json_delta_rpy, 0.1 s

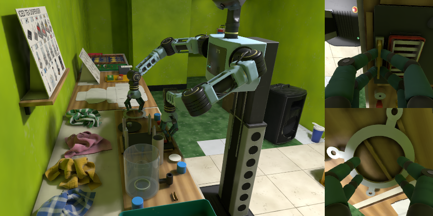R 475 -372 841, 0 1 -100, 86 -51 0, 61, tips 19 -39 131, 19 39 131, -19 39 131, -19 -39 131. L 339 -13 842, 1 -1 -100, 100 2 1, 0, tips 18 8 130, 19 -7 131, -19 -8 131, -19 7 131. Base. Camera 640 1082 1484, -21 -89 -40, -97 23 2

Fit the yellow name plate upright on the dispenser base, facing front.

{"right": {"position": {"x": 0.0, "y": -0.6, "z": -7.7}, "grip": 0.56}, "left": {"position": {"x": 0.0, "y": -0.4, "z": 0.5}, "thumb": {"thumb_x": 0.0, "thumb_y": 5.6, "thumb_z": 2.0}, "index": {"index_x": -0.5, "index_y": -8.5, "index_z": 4.0}, "middle": {"middle_x": -0.5, "middle_y": -9.0, "middle_z": 4.5}, "ring": {"ring_x": -0.5, "ring_y": 9.5, "ring_z": 4.5}}}
